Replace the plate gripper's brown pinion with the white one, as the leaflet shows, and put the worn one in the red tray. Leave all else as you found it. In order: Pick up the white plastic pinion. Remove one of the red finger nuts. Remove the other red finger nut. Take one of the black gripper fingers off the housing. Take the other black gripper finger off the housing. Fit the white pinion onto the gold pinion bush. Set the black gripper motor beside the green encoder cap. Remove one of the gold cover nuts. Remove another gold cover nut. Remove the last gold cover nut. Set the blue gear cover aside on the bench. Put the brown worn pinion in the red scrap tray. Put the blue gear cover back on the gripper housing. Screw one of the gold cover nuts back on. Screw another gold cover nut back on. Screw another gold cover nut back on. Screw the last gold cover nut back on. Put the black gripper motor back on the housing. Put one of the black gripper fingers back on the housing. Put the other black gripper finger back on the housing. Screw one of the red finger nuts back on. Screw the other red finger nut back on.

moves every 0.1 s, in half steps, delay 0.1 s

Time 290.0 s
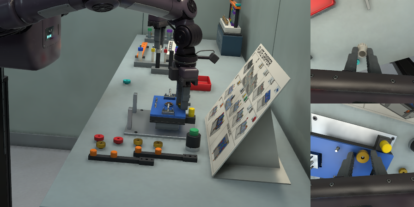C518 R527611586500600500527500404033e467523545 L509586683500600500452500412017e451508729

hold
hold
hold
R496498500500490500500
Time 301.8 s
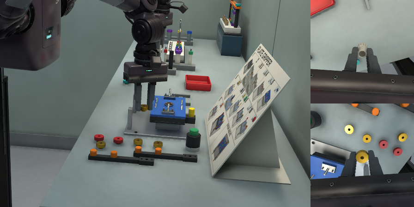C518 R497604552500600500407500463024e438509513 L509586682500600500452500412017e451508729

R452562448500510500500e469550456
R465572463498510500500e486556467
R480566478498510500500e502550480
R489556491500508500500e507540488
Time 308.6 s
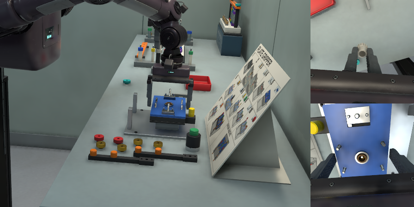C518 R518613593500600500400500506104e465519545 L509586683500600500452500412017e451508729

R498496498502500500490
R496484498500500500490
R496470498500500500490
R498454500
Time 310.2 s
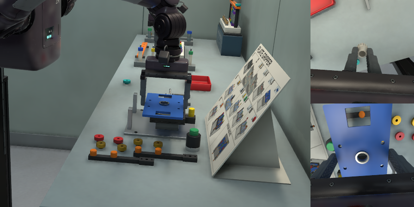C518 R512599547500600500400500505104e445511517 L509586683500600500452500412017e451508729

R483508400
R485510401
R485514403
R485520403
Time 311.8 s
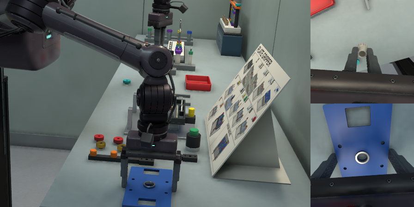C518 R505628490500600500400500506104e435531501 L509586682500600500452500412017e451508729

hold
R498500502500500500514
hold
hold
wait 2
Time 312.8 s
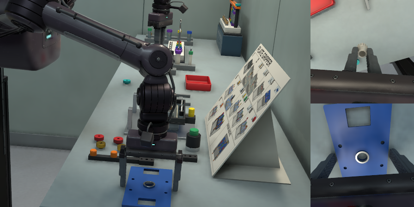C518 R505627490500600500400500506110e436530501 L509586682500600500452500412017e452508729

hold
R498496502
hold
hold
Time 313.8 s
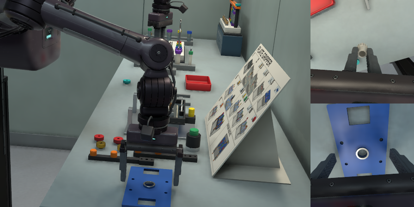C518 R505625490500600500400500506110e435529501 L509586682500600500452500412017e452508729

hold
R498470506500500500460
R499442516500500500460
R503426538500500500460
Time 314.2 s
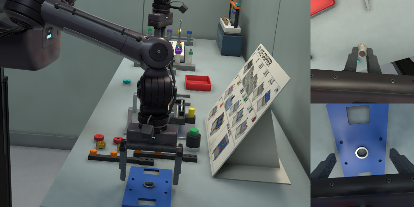C518 R505622491500600500400500506110e434528501 L509586682500600500452500412017e451508729

R505426561
R510436581500500500460
R511450595500500500460
R510464601500500502460
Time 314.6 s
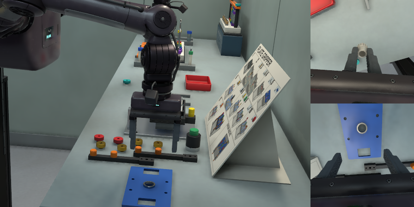C518 R507607503501600500400501506079e433522503 L509586682500600500452500412017e452508729

R512472603500500502472e532472532
R512478603e533472537
R510482605e535482537
R512486607e539488537
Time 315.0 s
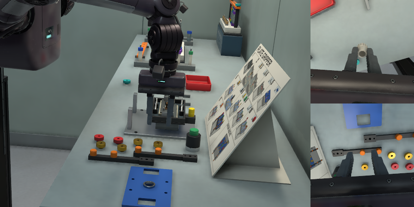C518 R509601526500600500400500506036e438516509 L509586682500600500452500412017e452508729

R512490605e541488541
R512494605e540478551
R512496605e542482557
R512494605e544492557
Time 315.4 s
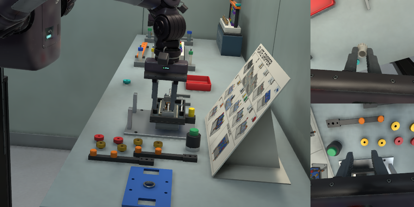C518 R512599549500600500400500506036e446512518 L509586682500600500452500412017e452508729

R510498605e544500559
R512500605e543502563
R512502605
R512508603
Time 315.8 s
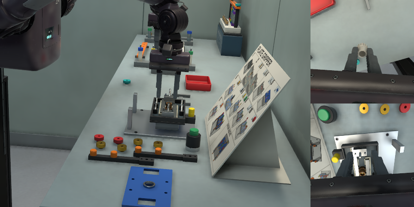C518 R515598573499600500400499506036e455511531 L509586683500600500452500412017e451508729

R511518595
R505542561
R500560522
R498556500
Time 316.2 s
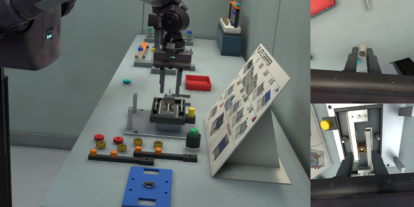C518 R518604593499600500400499506036e463515545 L509586683500600500452500412017e451508729

R496540496
R496520498
hold
hold
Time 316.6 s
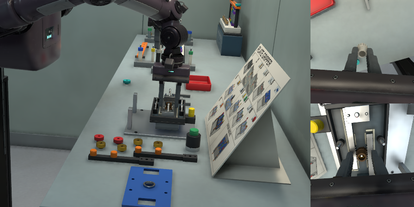C518 R518613593499600500400499506036e466519545 L509586682500600500452500412017e451508729

R498498498
hold
hold
R498500496
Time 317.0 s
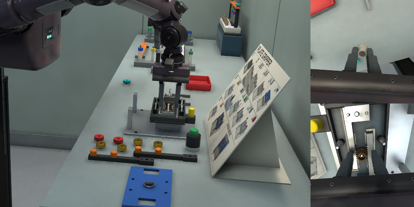C518 R518613593500600500400500506036e466519545 L509586683500600500452500412017e451508729

R496500494
hold
hold
hold
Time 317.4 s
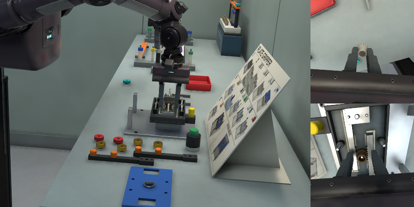C518 R518613593500600500400500506036e465519544 L509586683500600500452500412017e451508729

R498498500500500498464
hold
R498498498500500500500
hold
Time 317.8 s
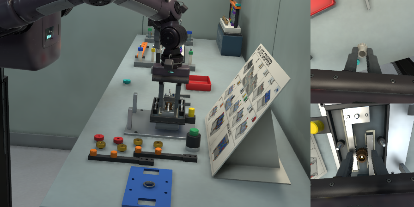C518 R518613593500600500400500506036e465519544 L509586683500600500452500412017e451508729

hold
hold
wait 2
R496494500
R496482500
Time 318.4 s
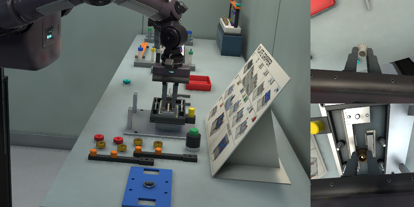C518 R518613593500600500400500506017e465519544 L509586683500600500452500412017e451508729

R498470498
R496466498
R486468499
R464472501
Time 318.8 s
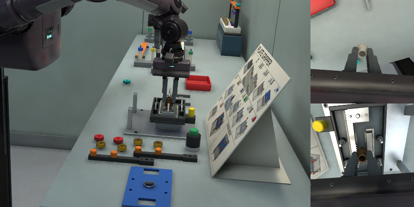C518 R518608593500600500400500506017e464517544 L509586683500600500452500412017e451508729

R438484501
R418500502
R413524504
R425548504
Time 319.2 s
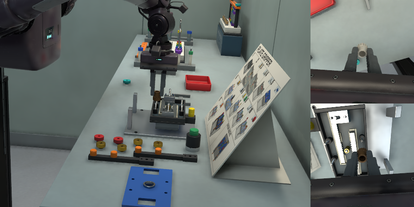C518 R506605593500600500400500506017e460514537 L509586683500600500452500412017e451508729

R448564502e507526488
R472562500
R486552499
R494536500
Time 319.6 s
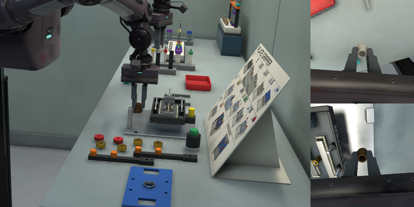C518 R494617594500600500400500506017e461519533 L509586683500600500452500412017e452508729

R496520498
R498508498
hold
hold
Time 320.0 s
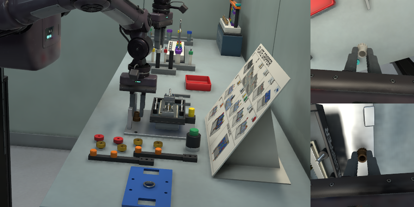C518 R493623594500600500400500506017e462522534 L509586683500600500452500412017e451508729

hold
R498500500500500500519
hold
hold
hold
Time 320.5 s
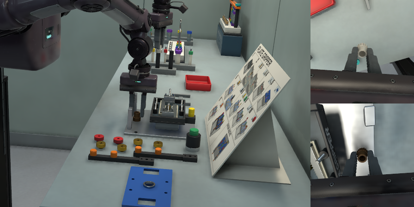C518 R494623594500600500400500506028e462522534 L509586683500600500452500412017e452508729

hold
hold
R498484498
R498454498
R496424494
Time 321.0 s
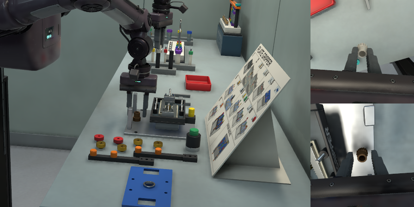C518 R494622594500600500400500506036e462522534 L509586683500600500452500412017e451508729

R495406486e469450488
R494402471e457434489
R493406453e445436480
R493420435e438442471
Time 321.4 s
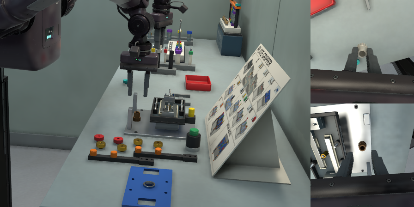C518 R493603591500600500400500506036e455510531 L509586683500600500452500412017e451508729

R490438419e437460463
R489454407e439482453
R488470397e444498450
R488482395e448506450
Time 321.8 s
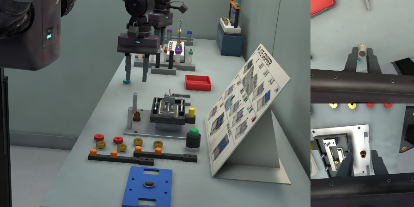C518 R492588574500600500400500506036e440502521 L509586683500600500452500412017e452508729

R488492395e451514454
R489498403e457516461
R490500417e466514471
R493500439
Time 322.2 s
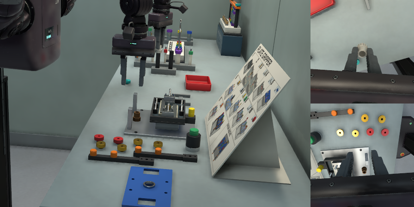C518 R490586551500600501400500506036e428504510 L509586682500600500452500412017e452508729

R496500472
R498498494
hold
hold
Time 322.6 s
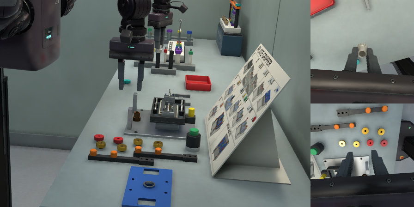C518 R489586543500600500400500506036e425506507 L509586682500600500452500412017e452508729

hold
hold
R498500502
R498498504
hold
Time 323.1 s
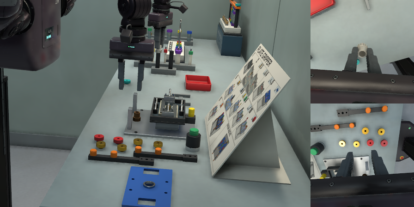C518 R489586544500600500400500506036e425506507 L509586682500600500452500412017e452508729

hold
R498500500
L498498498
L500486480500502500500
L501474458
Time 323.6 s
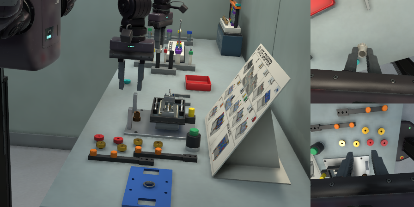C518 R489586544500600500400500506036e425506508 L509585682500600500452500412017e452508729

L503476430500504500500
L505486408500504500500e531458432
L506494396500504500500e534456422
L508496394498506500500e538474423
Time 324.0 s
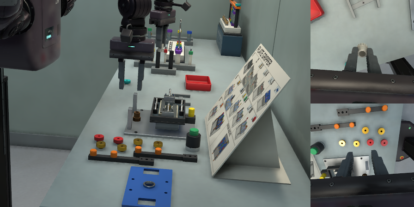C518 R490586544500600500400500506036e425506508 L511581665500600501450500414017e457502719

L508500394498506500500e542488423
L508502396498504498500e540494419
L506504394498504498500
L506506396500506500500
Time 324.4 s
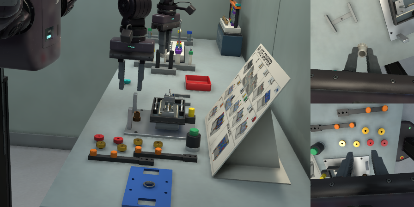C518 R489586544500600500400500506036e425506508 L513582642500600500446500416017e465497702

L508510396500506500500
L508514396498504500500e527510406
L508522398498504500500e521516405
L507528402498506498500e517524405
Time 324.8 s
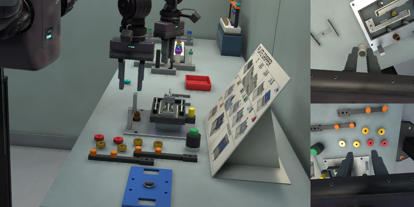C518 R490586544500600500400500506036e425506508 L515585618499600500443500418017e472499682

L505540408498506498500e521540411
L506550416498506498500
L505560436
L503564456500504500500
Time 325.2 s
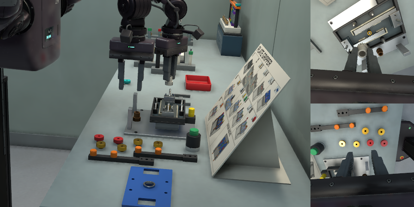C518 R489586543500600500400500506036e425506508 L517595598500600500440500420017e476506662

L502556478500504500500
L500542494498504498500
L498522502
hold
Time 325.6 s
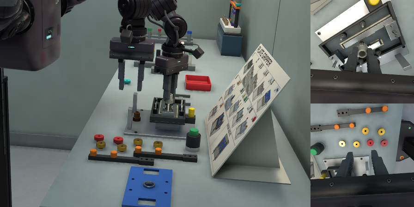C518 R489586543500600500400500506036e425506508 L518606593500600500437500422017e479514656

hold
hold
L498500502
L498504502
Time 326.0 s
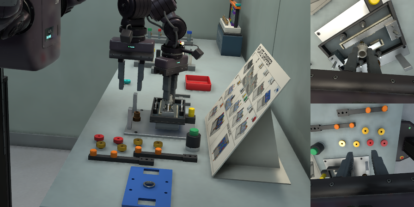C518 R489586544500600500400500506036e425506508 L518606593500600500437500422017e479514656

L498508504
L498508504
L498508504
L498510502
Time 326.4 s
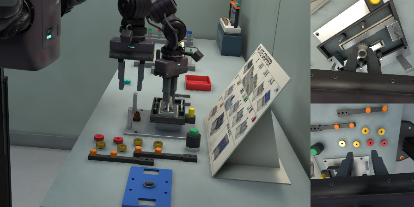C518 R489586544500600500400500506036e425506508 L518608593500600500437500422017e480515656

L498510502
L498510502
L498510502
L498510502
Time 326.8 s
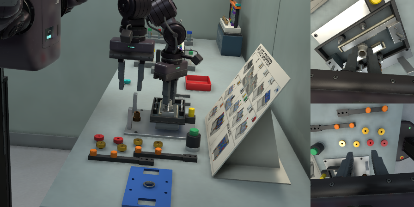C518 R489586544500600500400500506036e425506508 L518611593500600500437500422017e480517656

L498508504
L498508504
L498510502
hold
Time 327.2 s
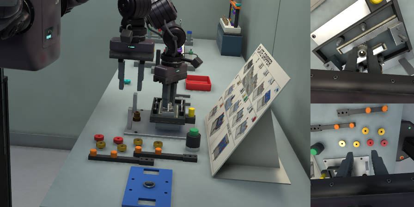C518 R489586544500600500400500506036e425506508 L518613593500600500438500422017e481518656

L498498502
hold
hold
hold
